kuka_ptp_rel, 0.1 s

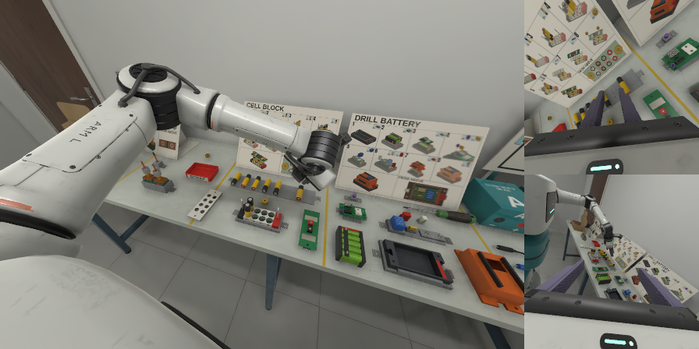R joints -19 51 65 113 -44 94 -59, 309 -356 339, 44 87 -21, 89 -38 26, 128. L joints 104 22 -111 99 -119 79 61, 594 125 141, 59 22 -78, -23 -88 -42, 34. Torso joints 386. Base. Head 27 40. Camera 146 38 515, 68 35 -64, 46 -89 0

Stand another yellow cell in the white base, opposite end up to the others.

L: PTP_REL {A1 -2.45, A2 1.14, A3 1.06, A4 -0.37, A5 -1.29, A6 -1.59, A7 5.96}
L: GRIP(36.8)
